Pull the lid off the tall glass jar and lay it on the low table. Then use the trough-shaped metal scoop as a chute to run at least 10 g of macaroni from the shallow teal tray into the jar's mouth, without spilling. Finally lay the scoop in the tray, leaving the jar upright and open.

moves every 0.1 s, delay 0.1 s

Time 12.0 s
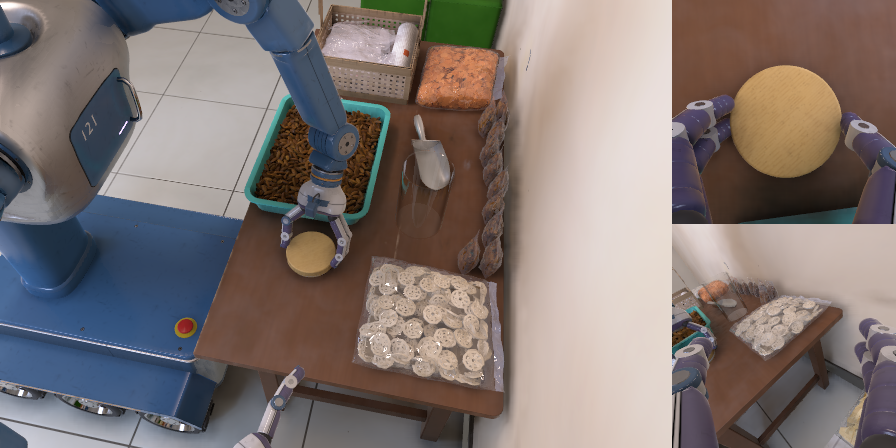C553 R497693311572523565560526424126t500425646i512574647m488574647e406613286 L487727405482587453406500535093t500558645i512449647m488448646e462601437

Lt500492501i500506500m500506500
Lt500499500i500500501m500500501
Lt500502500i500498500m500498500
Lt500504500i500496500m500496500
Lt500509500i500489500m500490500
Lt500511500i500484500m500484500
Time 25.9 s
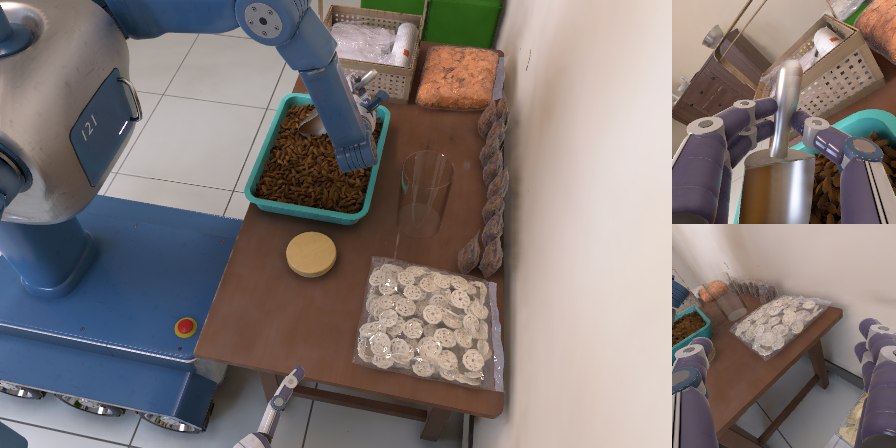C553 R497693311572523565560526424126t500425646i512574647m488574647e406613286 L511699494505517598569571484010t500514644i512487646m488486647e471616446

L504500482487508493500
L505501483487508494500
L505502484486508494500
L504502487485508493500
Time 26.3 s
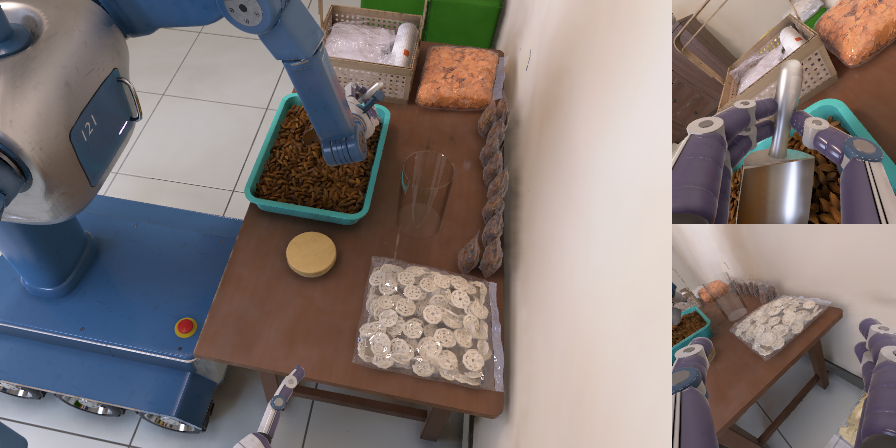C553 R497693311572523565560526424126t500425646i512574647m488574647e406613286 L514700486520534592571559462010t500514644i512487646m488486647e466607440

L503501492485507493500
L501500497485507493500
L500501501485507493500
L500501503484507493500
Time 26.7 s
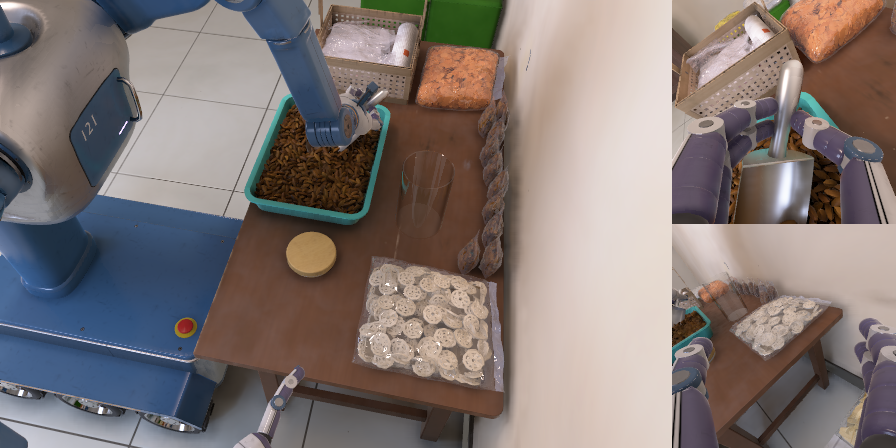C553 R497693311572523565560526424126t500425646i512574647m488574647e406613286 L516701483535550579571541442010t500514644i512487646m488486647e461597439

L501502503484507493500
L501503502484508493500t500476488i500520491m500527486
L501503502484507494500
L501503503484507495500
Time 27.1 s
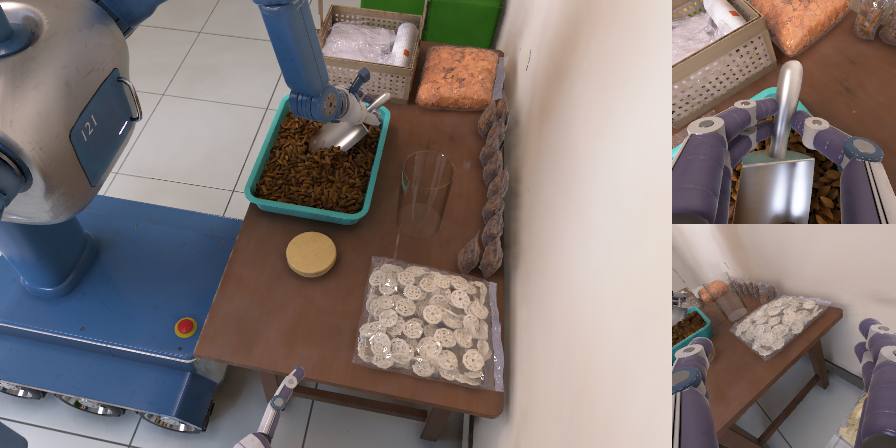C553 R497693311572523565560526424126t500425646i512574647m488574647e406613286 L517703483549563560566518427010t500514644i512487646m488486647e460589450

L501502503484506495500
L501501504483505495500
L502501504482505495500
L502501504483505496500
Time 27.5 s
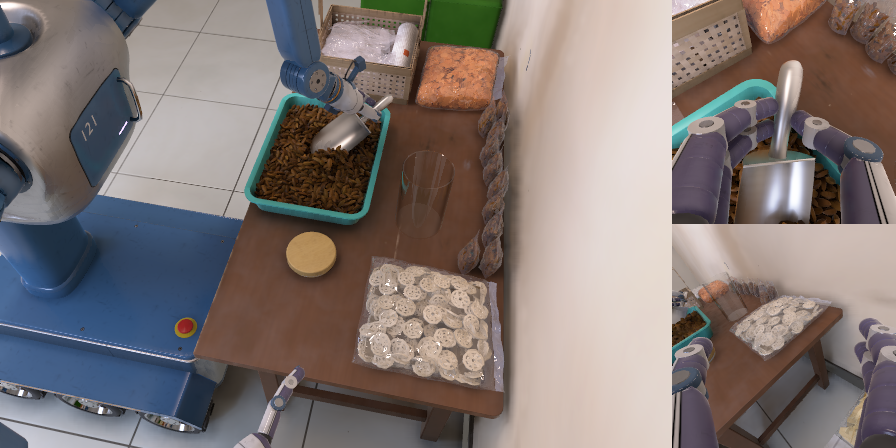C553 R497693311572523565560526424126t500425646i512574647m488574647e406613286 L518705484559571538559493420010t500514644i512487646m488486647e460585471

L502501504483504497500
L503500504482504497500
L502501505482504498500
L501499506483503502500
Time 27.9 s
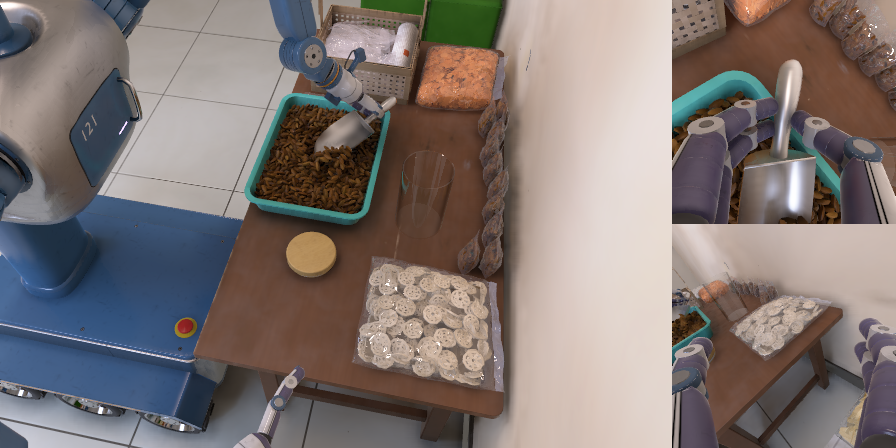C553 R497693311572523565560526424126t500425646i512574647m488574647e406613286 L520706484565575514553470421010t500514644i512487646m488486647e455588500

L501497507483501505500
L499496506484500507500
L498495505486500508500
L498495503490500507500
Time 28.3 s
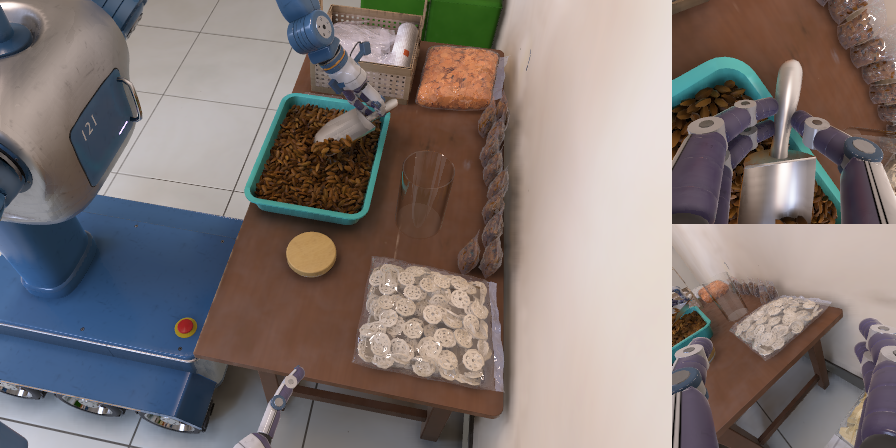C553 R497693311572523565560526424126t500425646i512574647m488574647e406613286 L521706485558581493555455429010t500514645i512487646m488486647e443596522

L498496502494500504500
L499496502497500502500
L498497503
hold
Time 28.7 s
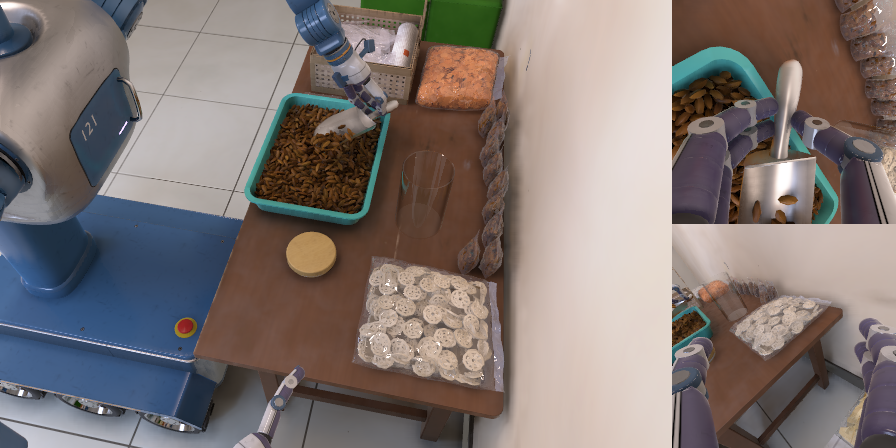C553 R497693311572523565560526424126t500425646i512574647m488574647e406613286 L521705485554583486557452433010t500514645i512487646m488486647e440599526

hold
hold
hold
L496499503
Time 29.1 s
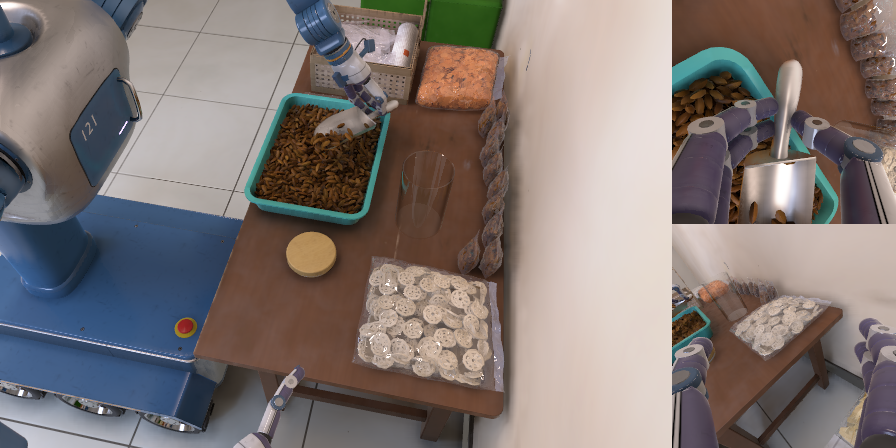C553 R497693311572523565560526424126t500425646i512574647m488574647e406613286 L521705485554583487557452433010t500514645i512487646m488486647e440598526

Lm500527485
hold
hold
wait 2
L500492502500499500500
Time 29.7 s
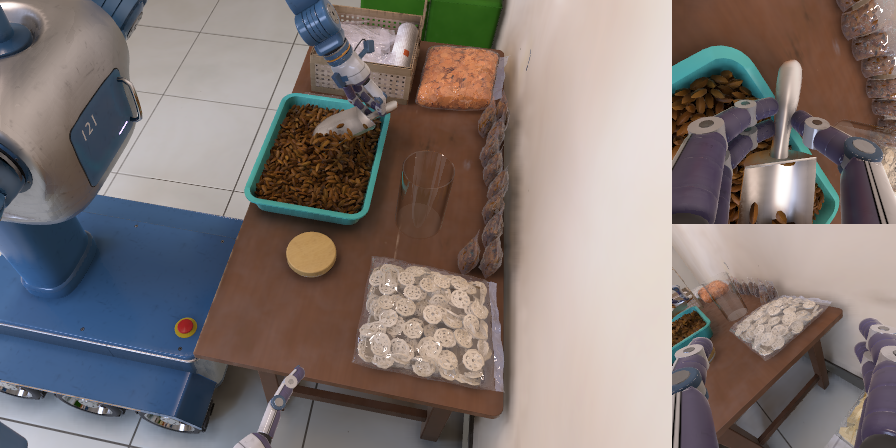C553 R497693311572523565560526424126t500425646i512574647m488574647e406613286 L521706485554583487557452433010t500514645i512487646m488486647e440599526

L504485500500497500500
L509476497500495500500
L513467495500493500500
L515462495500492500500
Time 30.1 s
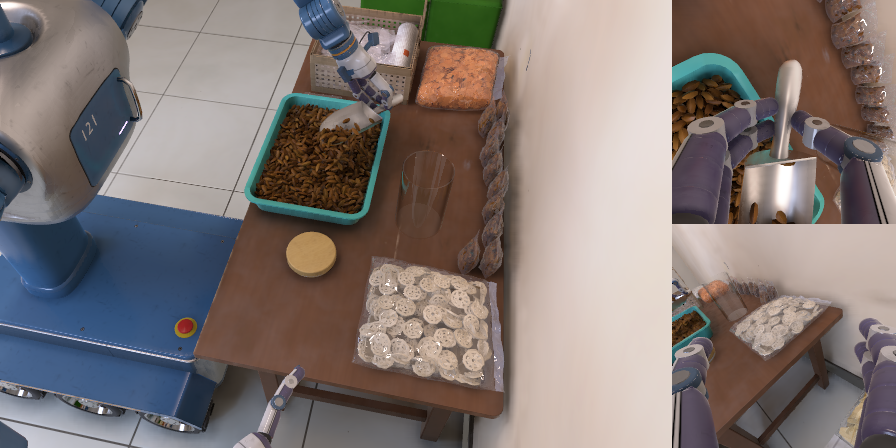C553 R497693311572523565560526424126t500425646i512574647m488574647e406613286 L525698484555583490560452436010t500514645i512487646m488486647e441594522

L515461494500492500500
L515464492500492500500
L518465489500493500500
L522469486500494500500
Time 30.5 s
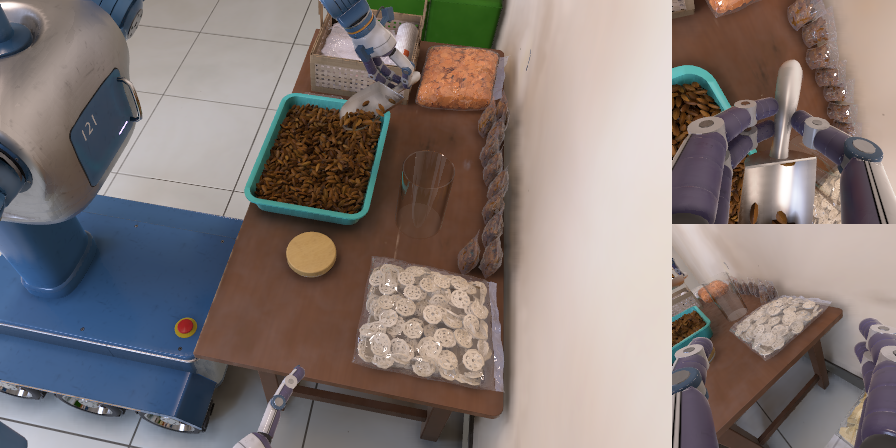C553 R497693311572523565560526424126t500425646i512574647m488574647e406613286 L533681481556583497568453444010t500514645i512487646m488486647e441580508

L525474485500495500500
L528479483500497499500
L531482480
L533485479500499499500
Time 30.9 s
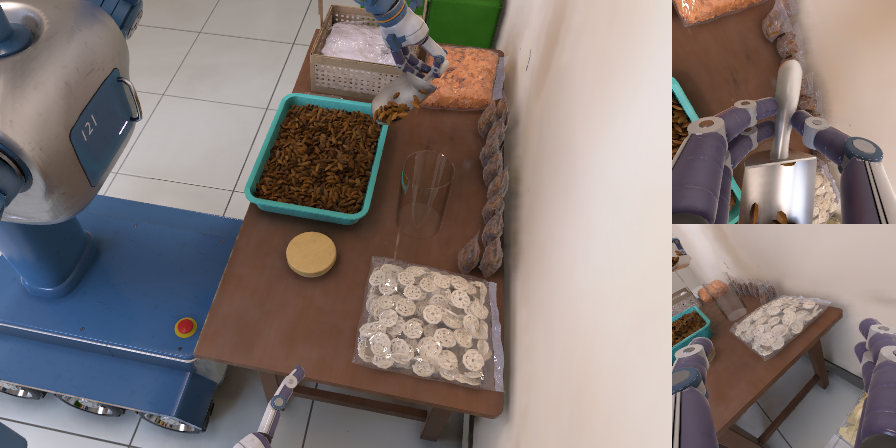C553 R497693311572523565560526424126t500425646i512574647m488574647e405613286 L547670473556583501571453447010t500514645i512487646m488487647e445574489

L533488478
L532490479
L529491482499500499500
L520493487
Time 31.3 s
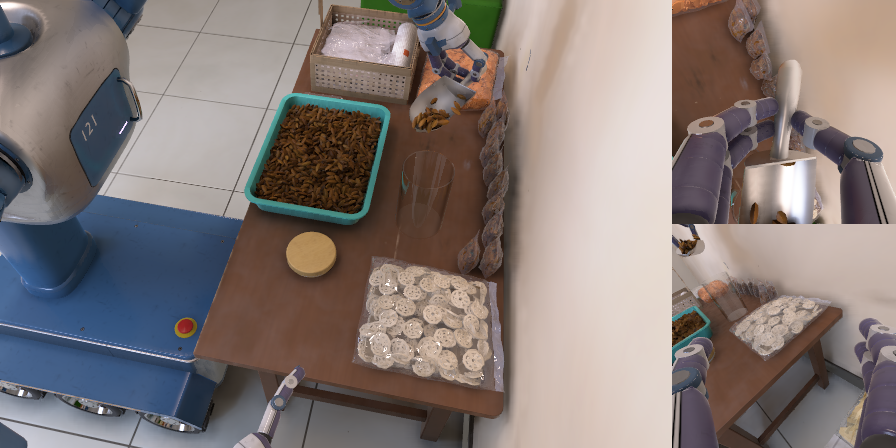C553 R497693311572523565560526424126t500425646i512574647m488574647e405613286 L563665464556583502571453448010t500514645i512487646m488487647e454578474

L512494492
L504496497
hold
hold
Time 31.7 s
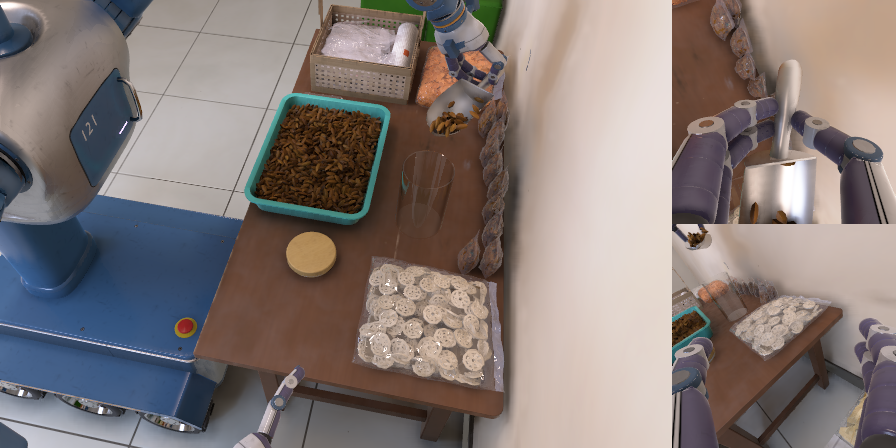C553 R497693311572523565560526424126t500425646i512574647m488574647e405613286 L568664460557582502571452448010t500514645i512487646m488487647e458582469

hold
hold
Lt500476488i500519491m500527484
L497498502
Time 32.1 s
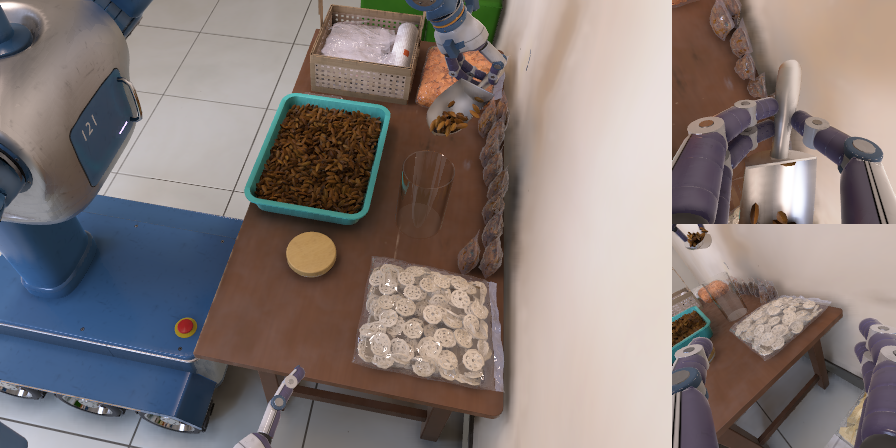C553 R497693311572523565560526424126t500425646i512574647m488574647e406613286 L568664460557582501570452448010t500514645i512487646m488487647e458582469

hold
hold
hold
R498500499 L498501501
R498507499e518512507 L498507501e512524495
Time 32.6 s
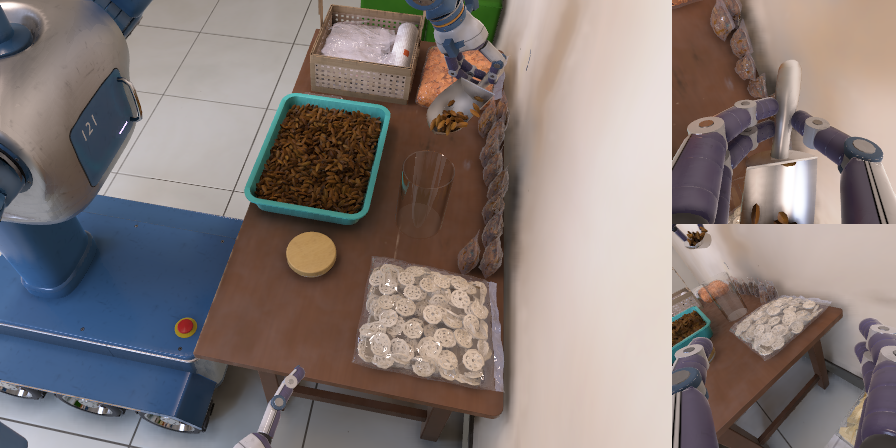C553 R497693311572523565560526424126t500425646i512574647m488574647e406613286 L568664460557582501570452448010t500514645i512487646m488487646e457582470

R498515499e517521507 L498516501e512533495
R498521499e517525507 L498522500e512537495
R498524500e520527508 L498524500e513538495
R498522500e519526508 L498522501e512537495
